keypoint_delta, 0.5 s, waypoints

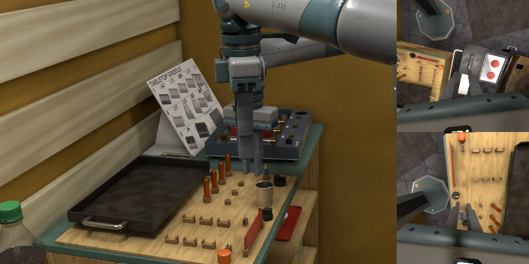R 106 532 1298, 1 100 1, -86 0 52, 20. L 62 330 906, 0 100 0, 3 0 -100, 28. Base. Camera 1528, -2 31 95, 100 6 0

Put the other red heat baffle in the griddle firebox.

R491527370501500506495500493 L500500499500500501500500501 B500500500
